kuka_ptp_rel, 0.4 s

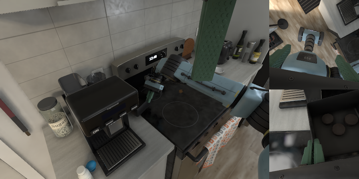R joints 101 37 129 61 79 90 33, 386 -596 82, 34 53 -77, 84 -55 -1, 3. L joints 159 -1 -111 54 -22 115 -122, 292 -6 602, 0 0 -100, 0 -100 0, 110. Torso joints 379. Camera 342 71 679, 15 -78 -60, -99 -12 -8

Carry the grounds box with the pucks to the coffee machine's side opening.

R: PTP_REL {A1 0.75, A2 -2.94, A3 1.62, A4 2.61, A5 5.37, A6 -6.27, A7 7.88}
R: GRIP(0.1)
